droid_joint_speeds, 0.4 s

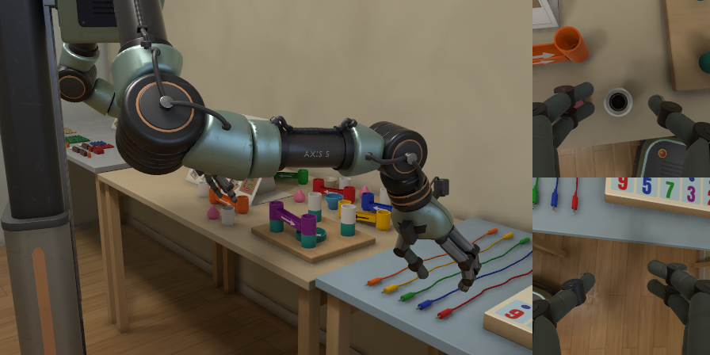R joints -7 37 93 39 -57 62, 491 -427 199, 46 5 -88, 44 -88 18, 55, tips 0 -37 145, 12 35 147, -12 36 146. L joints -27 29 94 17 -38 110, 363 419 97, 48 10 -87, 19 -98 0, 57, tips 0 38 145, 12 -37 146, -12 -37 146. Torso joints 886. Base. Camera -12 -1076 566, 30 92 -26, 95 -32 -1

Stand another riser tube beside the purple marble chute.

[0.00, 0.00, 0.01, 0.00, 0.00, 0.00, 0.56, 0.000, 0.000, 0.000, 0.000, 0.000, 0.000, 0.000, 0.000, 0.000, 0.00, 0.00, -0.01, -0.01, 0.02, 0.04, 0.54, 0.000, 0.000, 0.000, 0.000, 0.000, 0.000, 0.000, 0.000, 0.000, 0.000, 0.000, 0.000, 0.000]
